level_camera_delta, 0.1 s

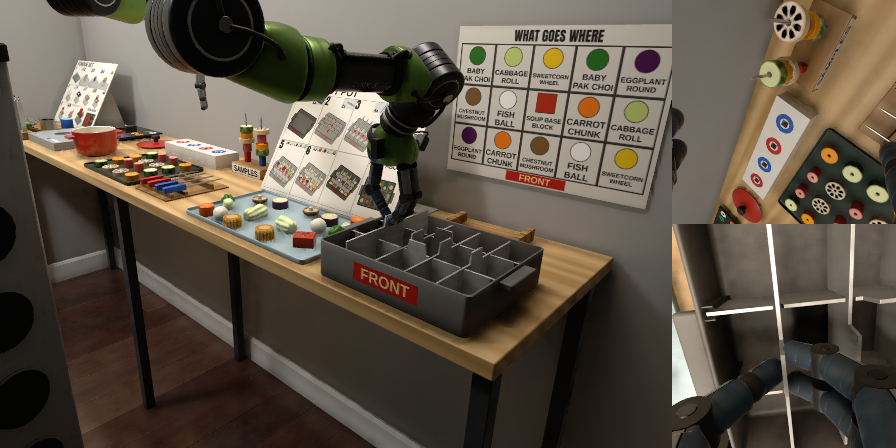R 98 275 799, 4 100 -4, 72 -6 -69, 0, tips 0 -8 145, 12 8 146, -12 8 146. L -308 117 1354, 16 84 52, -36 54 -76, 126, tips 0 75 145, 12 -74 147, -12 -74 147. Base. Camera 369, 0 35 94, 100 -1 0

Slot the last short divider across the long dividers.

R500515500500500500500t500509497i500491496m500490496 L500500500500500500500 B500500500
